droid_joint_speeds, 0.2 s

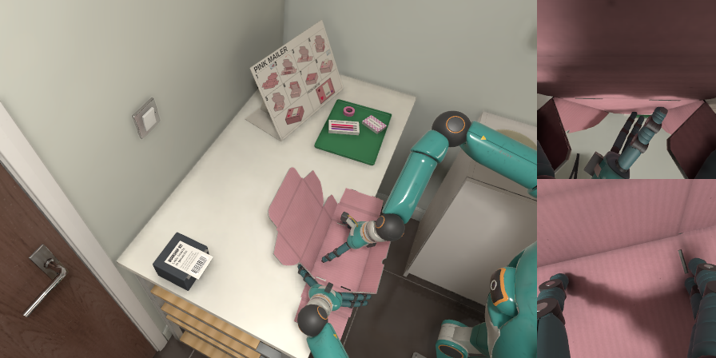R joints 117 39 -108 103 -121 65 19, 561 -57 819, 51 -9 -85, -13 -99 2, 126, tips 0 -74 146, 12 74 147, -12 74 147. L joints 62 49 -42 86 -75 62 26, 525 66 805, -2 -78 -62, 100 -4 1, 126, tips 0 103 125, 12 -102 129, -12 -103 128. Torso joints 421. Base. Camera 488 572 1880, 28 -55 -78, -89 -45 0

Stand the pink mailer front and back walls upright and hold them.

[0.00, 0.00, 0.00, 0.00, 0.00, 0.00, 0.00, 0.08, 0.000, 0.000, 0.000, 0.000, 0.000, 0.000, 0.000, 0.000, 0.000, 0.00, 0.00, 0.00, 0.00, 0.00, 0.00, 0.00, 0.00, 0.000, 0.000, 0.000, 0.000, 0.000, 0.000, 0.000, -0.009, -0.002, 0.000, 0.000, 0.000, 0.00]
